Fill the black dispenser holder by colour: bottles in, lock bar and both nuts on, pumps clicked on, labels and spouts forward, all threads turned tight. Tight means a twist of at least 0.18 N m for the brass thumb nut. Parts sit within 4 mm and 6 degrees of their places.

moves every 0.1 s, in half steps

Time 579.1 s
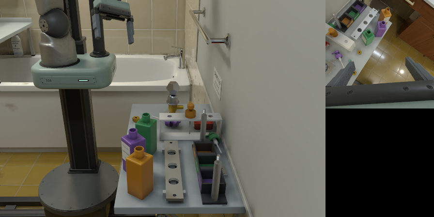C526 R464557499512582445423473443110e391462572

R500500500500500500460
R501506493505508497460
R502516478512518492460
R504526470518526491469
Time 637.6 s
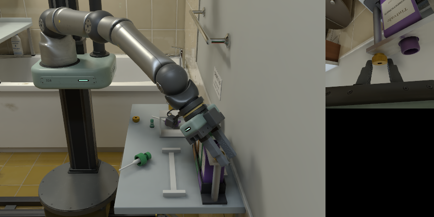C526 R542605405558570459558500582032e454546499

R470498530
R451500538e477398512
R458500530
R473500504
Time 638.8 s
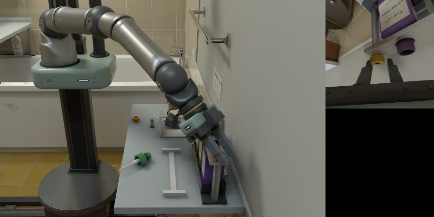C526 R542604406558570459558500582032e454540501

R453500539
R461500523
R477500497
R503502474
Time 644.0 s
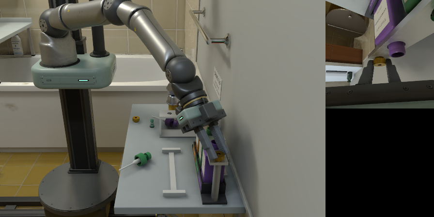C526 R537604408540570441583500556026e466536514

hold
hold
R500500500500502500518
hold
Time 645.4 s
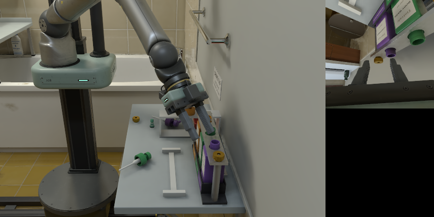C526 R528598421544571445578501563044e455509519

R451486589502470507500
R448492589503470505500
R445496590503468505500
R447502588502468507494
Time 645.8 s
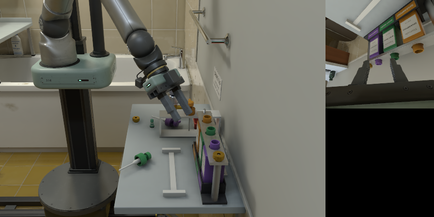C526 R517595441551574456562504578044e433493515

R445510587502468507500
R444516588502466507500
R444520586503466505500
R446524585505466507500
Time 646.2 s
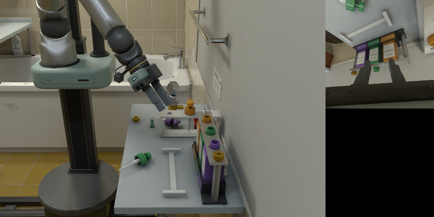C526 R503598463557577472537506593038e414488510

R449528582504466508500
R451530579502466507500
R455534572503466505500
R460534565503468505500
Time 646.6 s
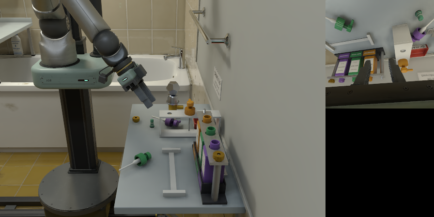C526 R492604480558580488512506599038e401488506

R464536563502470507500
R465538562502470507500
R467542560505470507500
R467542560503468505500
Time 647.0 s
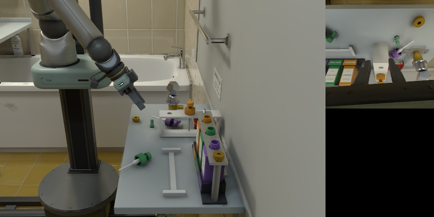C526 R484612494555583503488504599038e396492502

R467542560502468507500
R467544560502468507500
R469544560502468507500
R469542557502470507500
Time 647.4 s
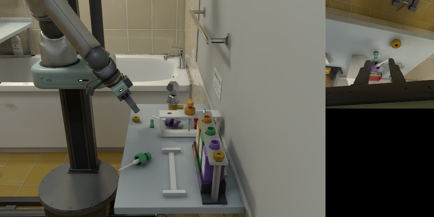C526 R477622508549585517464502593038e396498497

R473536550501476506500e519512492
R478526536502480504500
R489514520500488503500
hold
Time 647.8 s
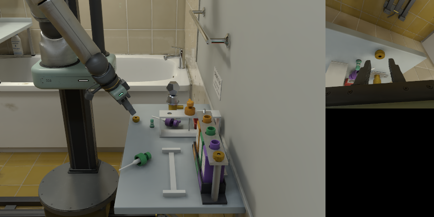C526 R472628516543587525451500587038e399500496

hold
R498500499
R500502500
R507514503
R513526506
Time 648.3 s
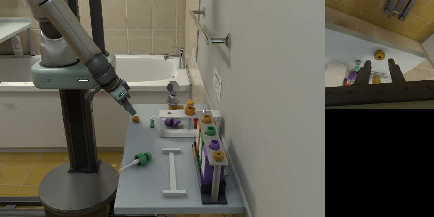C526 R473629516543587524451500587038e400501495

R515532507
R517532508
R515528507
R512524507
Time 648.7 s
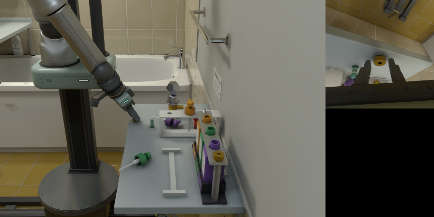C526 R476636518543587524450500587038e406507492

R506514505
hold
hold
R498500499500500500482
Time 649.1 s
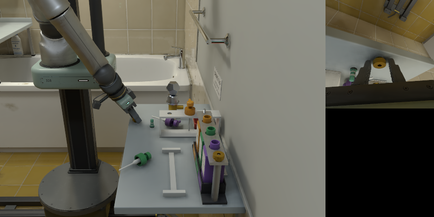C526 R477638518543587524451500587038e408509491

hold
hold
hold
R500500500500500500494
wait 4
R501478498
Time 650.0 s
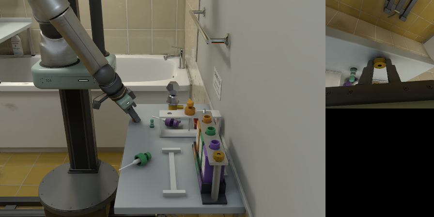C526 R477637518543587525450500587026e407509491

R502454494500502500500
R510442478500508500500
R520442457500512500500
R531440440500516500500
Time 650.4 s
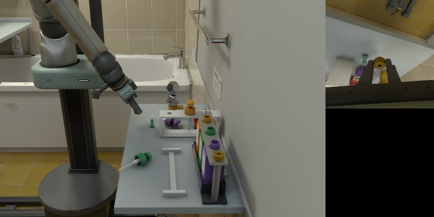C526 R480625511544587521457500590026e404499497

R541440433500516500500
R556444437500514500500
R569450443500510500500
R576454448500506500500
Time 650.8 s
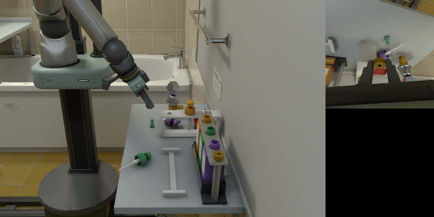C526 R493613498546587517465500594026e408493503

R579458451500506500500
R582460450498508499500
R581464447498508499500
R581468447500508500500e555516506
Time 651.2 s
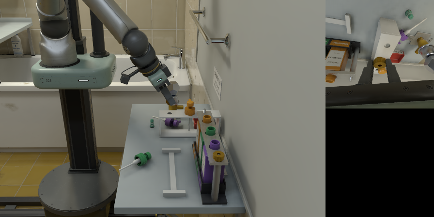C526 R509605488547587515470500595026e418494505

R584472447500508500500e559522504
R583474449498508499500e557528503
R578476448498508499500e556532501
R568480455498508499500
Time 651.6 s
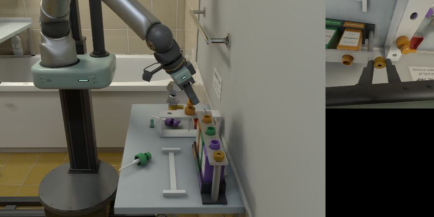C526 R529599476547587512476500597026e431500506

R553486466498506499500
R530500478
R515514491501502498500
R504514498
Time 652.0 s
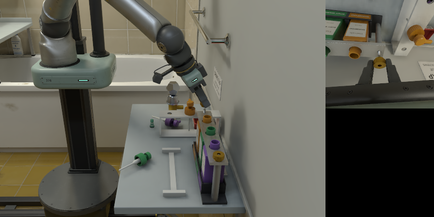C526 R535600472548587511478500598026e437506505

hold
hold
R500508500499500502500
R500518500
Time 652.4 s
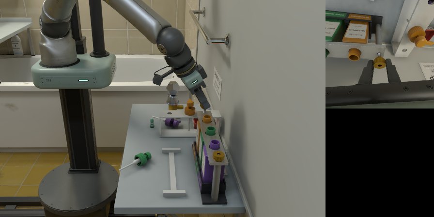C526 R535601472548587511478500598026e438506505

R500520500
R498518499
R500512500
hold
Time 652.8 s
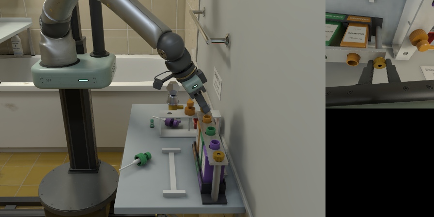C526 R535604472548587511478500598026e438508504

hold
R500502500500500500510
R498502499500500500506
hold
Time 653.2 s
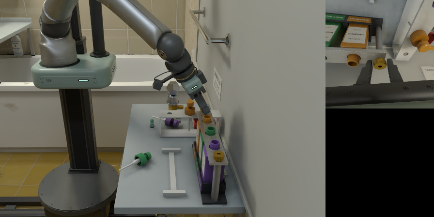C526 R535604472548587511478500598032e438508504

hold
R501500498
R499502492
R512504492
R536502501
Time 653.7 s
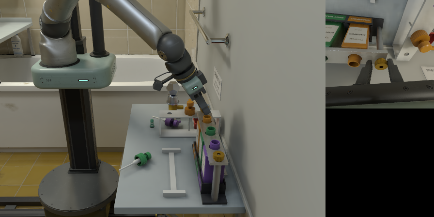C526 R535605471548587511478500598032e439510503

R539500509
R519500515
R480500512
R441500496
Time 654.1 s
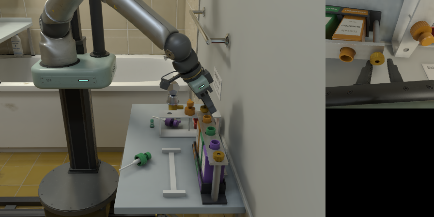C526 R539605474548587510478500598032e441510505

R436500484
R467500481
R517500485
R560502502
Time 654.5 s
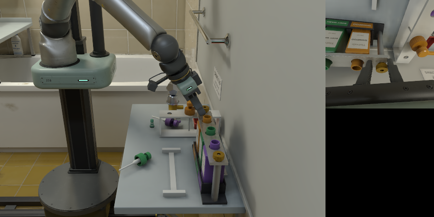C526 R531605470548587511478500598032e436508503

R566500514
R535500518
R481498513
R440498498
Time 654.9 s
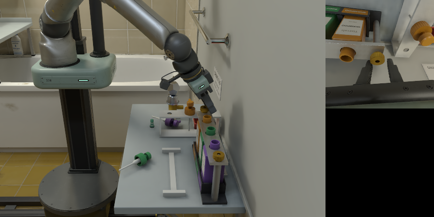C526 R539605474548587510478500598033e441510505

R436502484
R467500481
R519500487
R560502502
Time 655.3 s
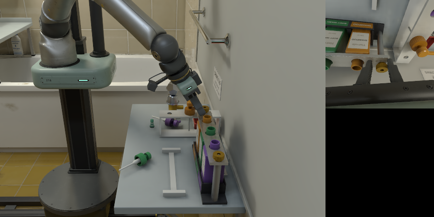C526 R532605471548587511478500598033e436508502

R566500514
R535500518
R484500513
R440498498
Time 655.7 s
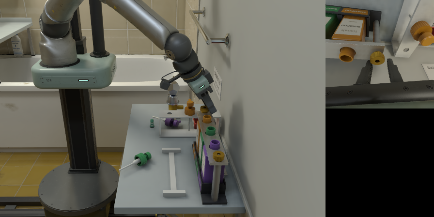C526 R539605474548587510478500598033e441510504

R436500484
R467500481
R517500485
R560502502
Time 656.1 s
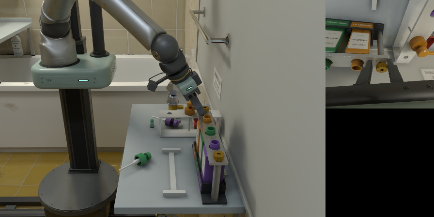C526 R532605470548587511478500598033e436509502

R566500514
R535500518
R484498513
R440498498e461466497
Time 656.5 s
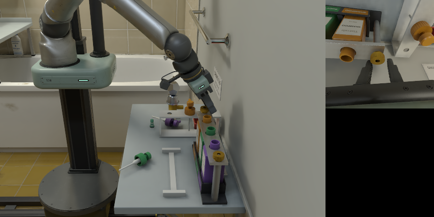C526 R539605474548587510478500598032e441510504

R436500484
R467500481
R517502485
R560502502
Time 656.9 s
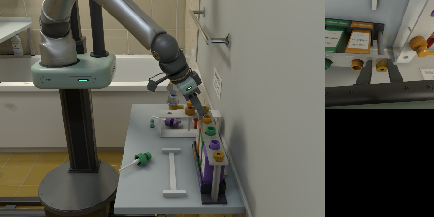C526 R532605470548587511478500598033e437508503

R566500514
R535500518
R483500515
R440498498
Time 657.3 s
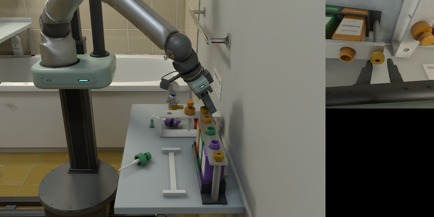C526 R540605474548587511478500598032e441509505

R436500484
R467500481
R517502485
R560502502
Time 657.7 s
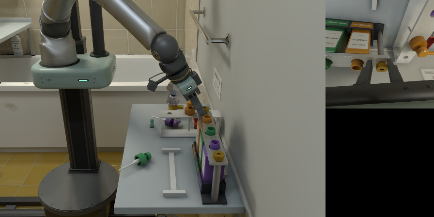C526 R532605470548587511478500598033e436508503

R566500514
R535500518
R484500513
R440498498
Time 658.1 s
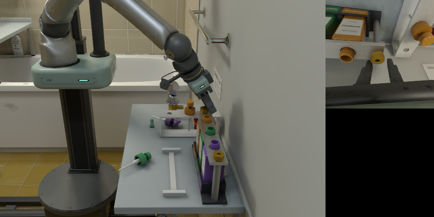C526 R539605474548587510478500598033e441510505

R436502484
R467500481
R519500487
R560502502
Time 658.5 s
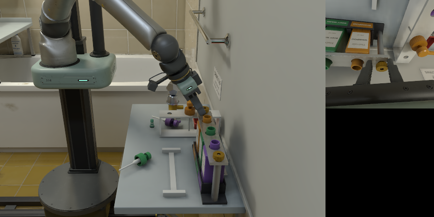C526 R533605471548587511478500598033e436508503

R564500513
R533500519
R483500515
R440498498
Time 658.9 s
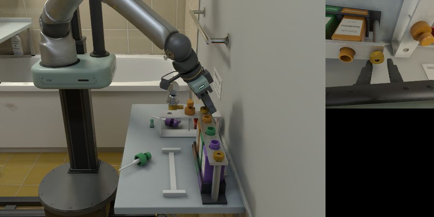C526 R540605474548587511478500598032e441510505

R434500483
R467500481
R508502483
R529502496
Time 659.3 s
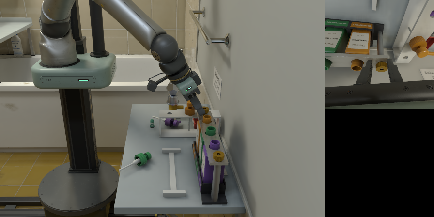C526 R531605470548587511478500598032e436508502

R532498505
R521498506
R506500505
hold
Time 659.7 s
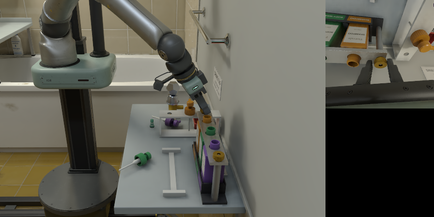C526 R536605472548587511478500598032e438509503

hold
hold
R500500500500500500468
hold
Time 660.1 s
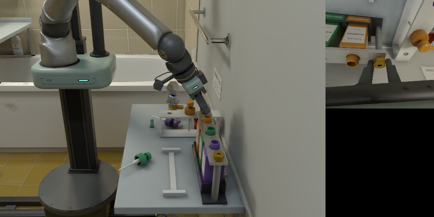C526 R536605472548587511478500598026e438509503

hold
hold
R501500498500510500500
R501500498500524500500
R501500498500532500500
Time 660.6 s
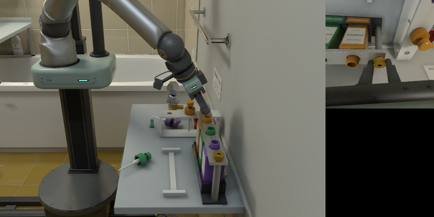C526 R536605472549587507486500599026e439507505

R500500497500534500500
R500500497500534500500
R500500497500534500500
R498500499500526500500
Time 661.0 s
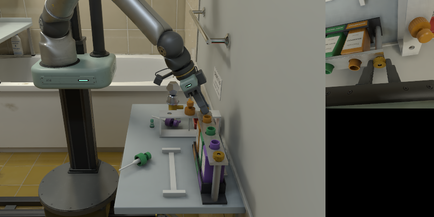C526 R536605472549587495511500599025e442502512

hold
hold
R498500499500504500519
hold
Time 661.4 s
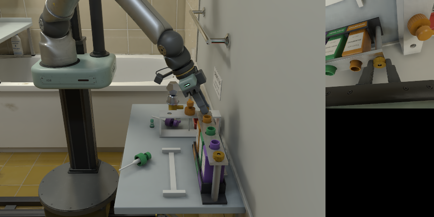C526 R536605472549587492516500599034e443502513

R500500500
hold
hold
hold
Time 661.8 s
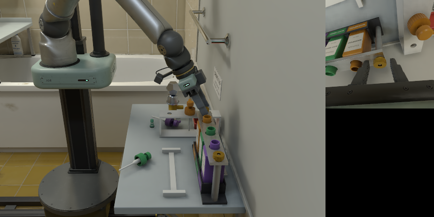C526 R536605472549587492517500599044e443501514

R490482502
R481468508500504500504
R479474516500514500500
R485492524498524499500
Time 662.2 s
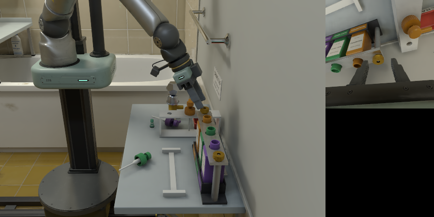C526 R532600473548587489522500598048e441496517

R489502530498530499500
R488506534498534499500
R488510537498536499500
R490510538497536497500
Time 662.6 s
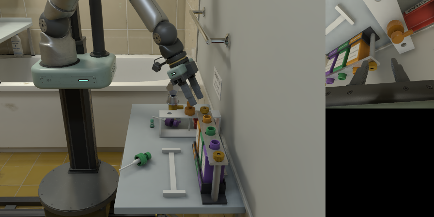C526 R529602482545586475548501588048e447490531

R490510538497536497500
R490508538498536499500
R490510538498536499500
R487512538497536497500
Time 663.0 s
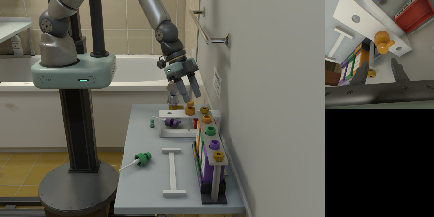C526 R527603489539585464568500573048e456489552

R485512537497536497500
R484510536498536499500
R482512535498534499500
R486508530497530497500
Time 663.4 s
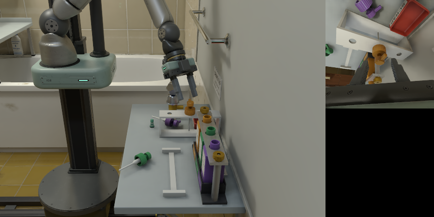C526 R523606498528583452587500550048e464494574

R492506517497518500500
R496502505
hold
R500500500
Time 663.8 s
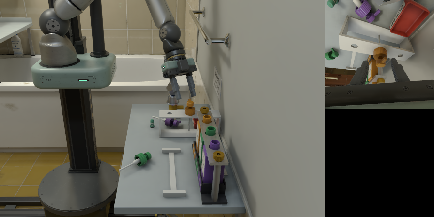C526 R522606499525583450589500545048e466497581

R501502498
R505514491
R507524485
R509530482501500498500
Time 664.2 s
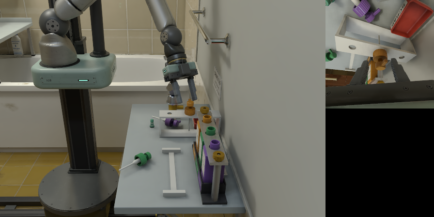C526 R523609497525583450589501545048e467499579

R509530482
R508528483
R507522488
R503512493
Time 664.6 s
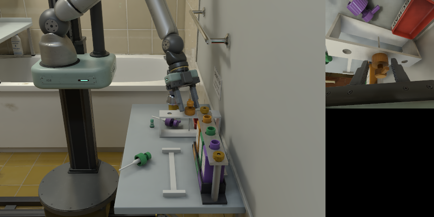C526 R525616493525583451589500545048e471503574

hold
R500500500
R500500500500500500481
hold
